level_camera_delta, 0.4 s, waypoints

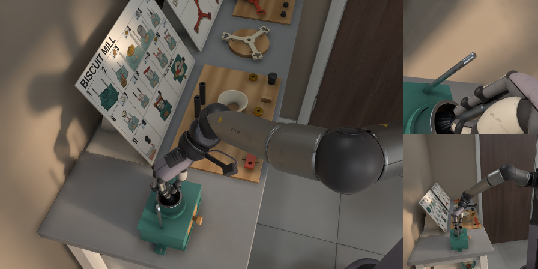R -76 763 436, -11 99 -6, -90 -12 -41, 4, tips 13 29 104, 20 45 106, 6 46 105, -8 37 46. Base. Camera 893, 0 79 61, 100 1 0

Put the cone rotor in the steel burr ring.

R500504500500500500496t500499500i500499500m500499500r500500500 B500500500
